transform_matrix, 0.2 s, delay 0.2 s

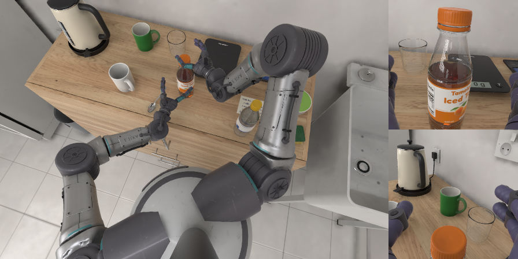R 431 -217 261, 98 18 0, 18 -97 16, 62, tips 0 -37 96, 8 36 97, -8 36 97. L 395 -154 167, 68 -73 0, -73 -68 0, 83, tips 0 50 96, 8 -49 97, -8 -49 97. Camera 30 -26 744, 32 -17 -93, -47 -88 0
right matrix: -0.027 0.176 0.984 0.431 0.158 -0.971 0.178 -0.217 0.987 0.160 -0.002 0.261; gripper: 0.062; thumb: 0.000 -0.037 0.096; index: 0.008 0.036 0.097; middle: -0.008 0.036 0.097
left matrix: 0.000 -0.734 0.679 0.395 -0.001 -0.679 -0.734 -0.154 1.000 -0.001 -0.001 0.167; gripper: 0.083; thumb: 0.000 0.050 0.096; index: 0.008 -0.049 0.097; middle: -0.008 -0.049 0.097

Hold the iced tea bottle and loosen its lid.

right matrix: -0.026 0.176 0.984 0.430 0.158 -0.971 0.178 -0.217 0.987 0.160 -0.002 0.224
left matrix: 0.000 -0.734 0.679 0.396 -0.001 -0.679 -0.734 -0.155 1.000 -0.001 -0.001 0.129; index: 0.008 -0.049 0.096
